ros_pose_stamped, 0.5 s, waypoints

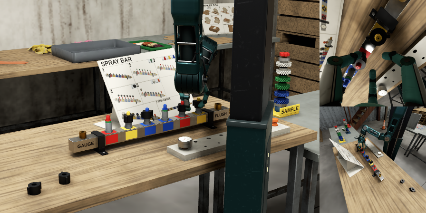R 147 -359 109, 0 0 -100, -83 56 -1, 56, tips 0 -39 153, 30 17 152, -30 17 152. Base. Camera -280 1443 647, 28 -92 -28, -96 -29 0
pose: {position: {x: 0.1473, y: -0.3594, z: 0.1086}, orientation: {x: -0.470, y: 0.882, z: -0.003, w: 0.001}}
gripper: {position: 0.0558}
thumb: {thumb_x: 0.0000, thumb_y: -0.0390, thumb_z: 0.1530}
index: {index_x: 0.0301, index_y: 0.0174, index_z: 0.1520}
middle: {middle_x: -0.0302, middle_y: 0.0174, middle_z: 0.1524}
base: {forward: 0.0000, left: 0.0000, turn_left: 0.000}

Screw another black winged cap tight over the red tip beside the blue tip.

pose: {position: {x: 0.1346, y: -0.3527, z: 0.1086}, orientation: {x: -0.471, y: 0.882, z: 0.000, w: -0.002}}
gripper: {position: 0.0438}
thumb: {thumb_x: 0.0000, thumb_y: -0.0248, thumb_z: 0.1496}
index: {index_x: 0.0297, index_y: 0.0172, index_z: 0.1525}
middle: {middle_x: -0.0299, middle_y: 0.0173, middle_z: 0.1528}
